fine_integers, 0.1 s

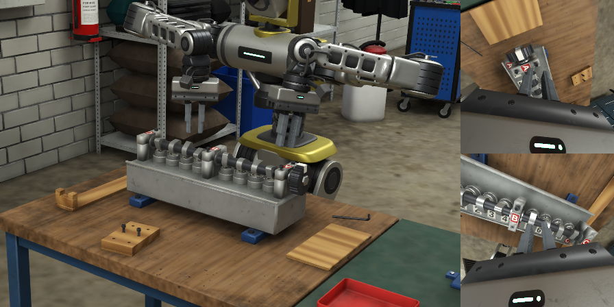R 413 68 215, -1 0 -100, 67 -74 0, 18. L 382 324 233, 19 -2 -98, 90 -40 18, 18. Base. Camera 1694 1295 738, -72 -62 -31, -66 75 4
41326,6833,21511,29320,11224,-100,1761,38225,32408,23259,25277,16432,2275,1844,0,0,0

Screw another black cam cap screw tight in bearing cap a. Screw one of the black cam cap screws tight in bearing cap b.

41618,10963,21070,27824,14535,-105,1761,38488,32444,23110,22309,20757,1222,1844,-20,0,0
